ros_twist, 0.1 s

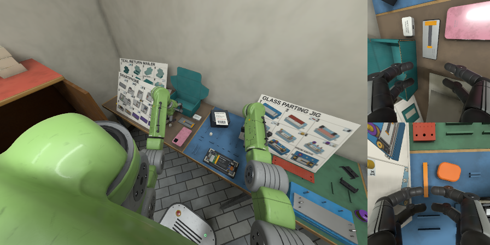R 626 -92 46, -1 -33 -94, -100 0 1, 12, tips 18 -16 130, 18 12 130, -18 12 130, -18 -13 129. L 555 403 98, 44 0 -90, -90 0 -44, 59, tips 18 37 138, 18 -37 138, -18 -38 138, -18 38 138. Base. Camera 100 44 694, 54 35 -76, 54 -84 0

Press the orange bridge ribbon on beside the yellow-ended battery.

right_twist: {linear: {x: 0.010, y: 0.004, z: 0.001}, angular: {x: 0.00, y: 0.00, z: 0.00}}
right_gripper: {position: 0.013}
right_thumb: {thumb_x: 0.000, thumb_y: 0.000, thumb_z: 0.000}
right_index: {index_x: 0.000, index_y: 0.000, index_z: 0.000}
right_middle: {middle_x: 0.000, middle_y: 0.000, middle_z: 0.000}
right_ring: {ring_x: 0.000, ring_y: 0.000, ring_z: 0.000}
left_twist: {linear: {x: 0.000, y: 0.000, z: 0.000}, angular: {x: 0.00, y: 0.00, z: 0.00}}
left_gripper: {position: 0.059}
left_thumb: {thumb_x: 0.000, thumb_y: 0.000, thumb_z: 0.000}
left_index: {index_x: 0.000, index_y: 0.000, index_z: 0.000}
left_middle: {middle_x: 0.000, middle_y: 0.000, middle_z: 0.000}
left_ring: {ring_x: 0.000, ring_y: 0.000, ring_z: 0.000}
cmd_vel: {linear: {x: 0.000, y: 0.000}, angular: {z: 0.00}}
